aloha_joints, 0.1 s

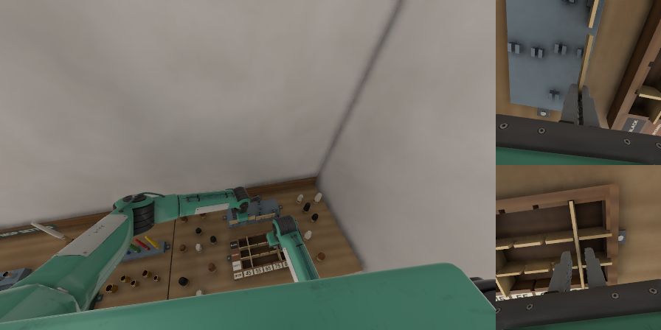R joints -12 -1 -10 106 -3 -95 1, 376 -175 58, 0 0 -100, 14 -99 0, 19. L joints 55 9 -100 72 60 -67 -11, 518 -18 57, 0 1 -100, -99 -12 0, 3. Torso joints 890. Base. Head -6 47. Camera 134 -9 881, 68 -8 -73, -11 -99 0
[0.966, 0.162, -1.741, 1.257, 1.041, -1.172, -0.190, 0.03, -0.204, -0.021, -0.182, 1.855, -0.059, -1.657, 0.024, 0.17, 0.890, 0.000, 0.000, 0.000, -0.111, 0.820]

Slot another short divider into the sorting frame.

[0.953, 0.191, -1.685, 1.388, 0.984, -1.259, 0.166, 0.00, -0.117, 0.059, -0.248, 1.864, 0.028, -1.736, -0.175, 0.17, 0.890, 0.000, 0.000, 0.000, -0.111, 0.820]
